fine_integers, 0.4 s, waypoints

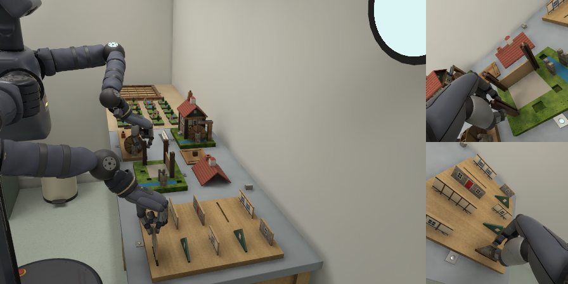R 366 -539 932, 3 -14 -99, 98 -17 5, 0, tips 15 38 125, 16 54 126, 6 44 69, -10 41 61, -22 40 56. L 453 -51 954, 7 0 -100, -99 10 -7, 7, tips 16 -30 124, 16 -61 126, 7 -44 68, -10 -41 61, -22 -40 55. Base. Camera 184 -1264 1499, 39 84 -39, 92 -39 6
36641,-53910,93150,23090,19411,-1057,0,1516,3824,12466,1618,5409,12610,649,4365,6897,-971,4095,6093,-2162,3981,5555,45285,-5083,95355,-20764,22854,-683,737,1553,-3041,12405,1594,-6139,12585,669,-4417,6837,-999,-4085,6097,-2179,-4008,5493,0,0,0

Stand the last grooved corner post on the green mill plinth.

40660,-41528,98763,26597,14428,-1422,0,1594,4486,12280,1713,4753,12406,646,4364,6884,-975,4105,6068,-2135,3988,5564,45471,-3158,102812,-18611,24717,-701,1645,1553,-2431,12406,1532,-6866,12497,673,-4412,7180,-995,-4079,6478,-2191,-4005,5774,-16,0,-1
